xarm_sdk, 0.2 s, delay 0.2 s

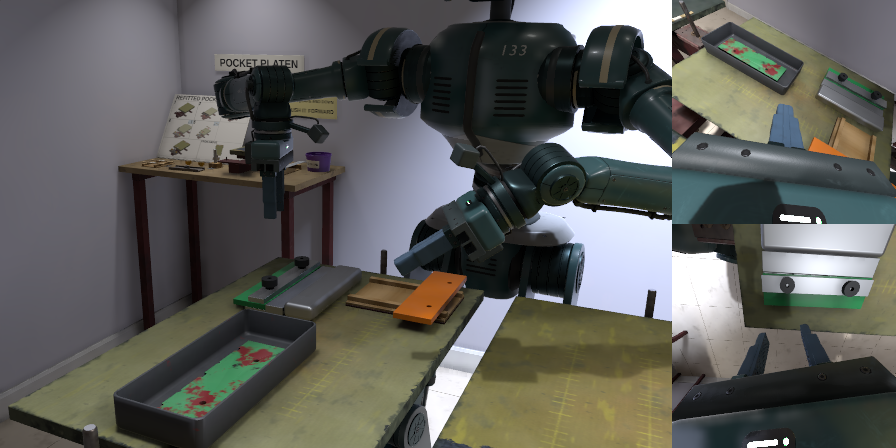R 401 -248 1003, 0 0 -100, 91 41 0, 45. L 555 82 1008, 40 -72 -57, -87 -49 0, 0. Base. Camera 1254 423 1271, -81 -52 -26, -54 84 1
right.set_servo_cartesian([400.9, -248.4, 1003.2, -179.8, -0.1, 114.2])
right.set_gripper_position(346)
left.set_servo_cartesian([554.5, 82.2, 1008.2, -179.6, -55.4, -61.1])
left.set_gripper_position(0)
base.move(0.0, 0.0, 0.0)

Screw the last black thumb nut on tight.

finish()
